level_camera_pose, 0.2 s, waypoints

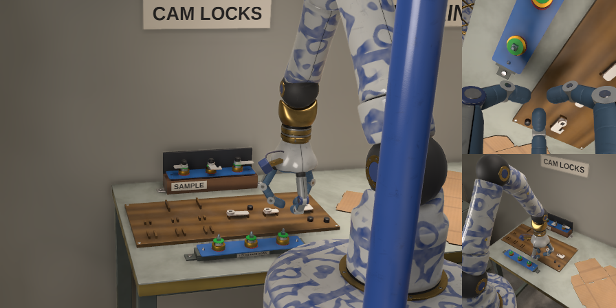R 141 569 1290, 0 100 0, -29 0 96, 23, tips 0 -20 132, 17 9 132, -17 10 132. Base. Camera 621, 1 33 94, 100 -3 0
R535642572500600500471500596023t500500500i500500500m500500500 B500500500

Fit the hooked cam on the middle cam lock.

R538643583500600500452500588023
